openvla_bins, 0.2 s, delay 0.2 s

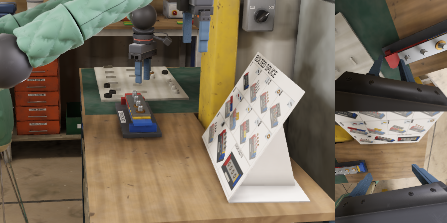R 65 -168 1350, -3 95 31, 28 30 -91, 110. L -84 -114 1890, -3 95 30, -46 26 -85, 44. Camera 581, 3 -95 -30

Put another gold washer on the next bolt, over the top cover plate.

128 128 128 128 128 128 255 129 118 165 130 112 123 101
